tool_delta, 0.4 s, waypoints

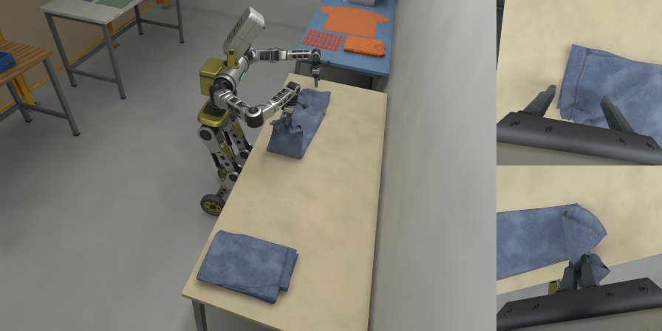R 274 1185 1505, -2 100 -9, -32 -9 -94, 8. L 552 1301 2119, 23 97 -8, -32 0 -95, 84. Base. Camera 2205, 3 72 70, 100 -4 0

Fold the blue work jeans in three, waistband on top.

R500471502498501500496 L500500500 B500500500
